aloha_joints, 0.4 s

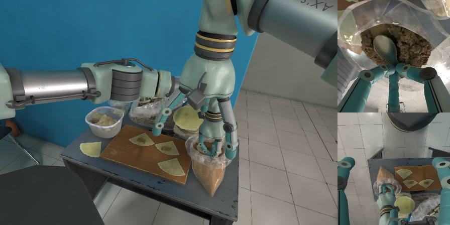R joints 99 5 -78 90 -126 128 131, 449 52 383, 0 0 -100, 0 100 0, 142, tips 0 -82 147, 71 41 147, -71 41 147. L joints 77 13 -88 44 -116 89 12, 648 107 123, 1 -17 -99, 99 14 -1, 1, tips 0 13 146, 5 -3 146, -7 -4 146. Torso joints 266. Camera 212 -116 616, 55 60 -58, 77 -64 7
[1.345, 0.219, -1.540, 0.772, -2.025, 1.547, 0.216, 0.01, 0.000, 0.013, 0.146, 0.005, -0.003, 0.146, -0.007, -0.004, 0.146, 1.735, 0.082, -1.366, 1.569, -2.208, 2.239, 2.290, 1.00, 0.000, -0.082, 0.147, 0.071, 0.041, 0.147, -0.071, 0.041, 0.147, 0.266]

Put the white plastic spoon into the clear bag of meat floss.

[1.341, 0.215, -1.540, 0.762, -2.024, 1.542, 0.212, 0.01, 0.000, 0.016, 0.145, 0.009, -0.006, 0.145, -0.010, -0.005, 0.145, 1.735, 0.082, -1.366, 1.569, -2.208, 2.239, 2.290, 1.00, 0.000, -0.082, 0.147, 0.071, 0.041, 0.147, -0.071, 0.041, 0.147, 0.266]
